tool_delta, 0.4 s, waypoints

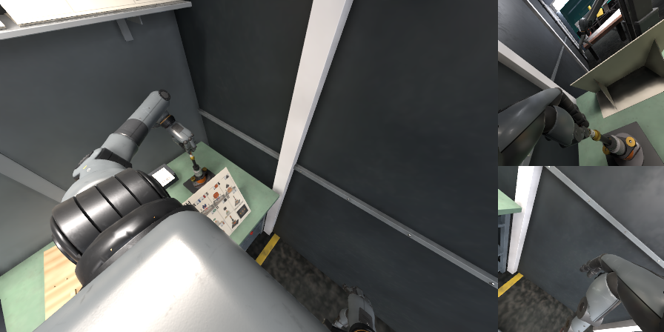R 305 711 -22, -1 100 1, 64 0 76, 96, tips 17 -13 122, 29 106 123, 6 107 125, -18 107 121. L -286 567 544, 6 100 4, -90 4 44, 0, tips 17 -38 124, 24 -51 125, 6 -56 125, -14 -43 56. Base. Head 40 52. Camera 1654, 0 78 62, 100 0 0

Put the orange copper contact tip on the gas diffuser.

R500500500500500500500t500500500i500500500m500500500r500500500 L499501500503503557500t501490497i500504498m500505498r500500500 B500500500
